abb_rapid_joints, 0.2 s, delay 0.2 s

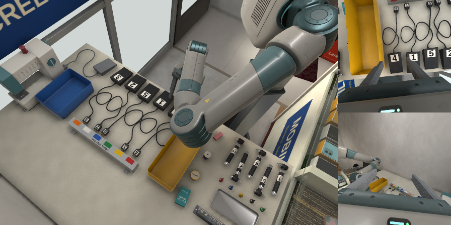R joints 51 32 -15 88 -64 82 -41, 658 -153 528, 3 99 -13, 99 -4 -14, 128. L joints 66 29 -105 134 50 -103 -20, 391 155 125, 18 23 -96, 78 -62 0, 83. Torso joints 925. Camera 553 672 966, -11 -47 -87, -99 11 6
T_ROB_R: MoveAbsJ [50.6,31.9,-15.2,87.6,-63.7,82.4,-40.6], vmax, fine, tool0;
T_ROB_R: g_MoveTo 128.0;
T_ROB_L: MoveAbsJ [65.6,29.4,-105.0,134.1,49.8,-102.8,-20.5], vmax, fine, tool0;
T_ROB_L: g_MoveTo 83.4;
Set_torso [924.9];

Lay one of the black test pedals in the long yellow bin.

T_ROB_L: MoveAbsJ [61.5,24.9,-110.9,128.6,43.9,-99.1,-17.5], vmax, fine, tool0;
